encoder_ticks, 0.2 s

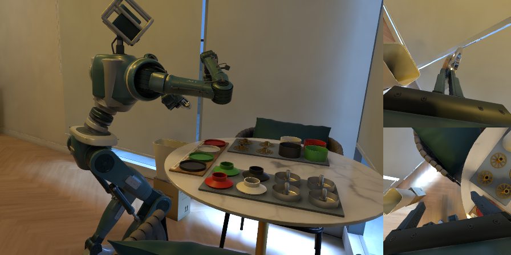R joints 79 50 -57 118 76 -109 67, 452 -224 946, 34 -4 -94, -13 -99 0, 110. L joints 103 14 -129 115 -141 112 10, 495 175 853, 76 58 -28, 58 -42 70, 10. Torso joints 266. Base. Camera -584 -1360 1159, 59 77 -24, 80 -60 4
2950,2621,1401,3394,2910,813,2813,110,3215,2213,578,3361,447,3321,2161,10,266,0,0,2048

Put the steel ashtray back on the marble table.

2953,2620,1402,3393,2912,811,2813,110,3260,2126,607,3343,517,3316,2355,0,264,0,0,2048
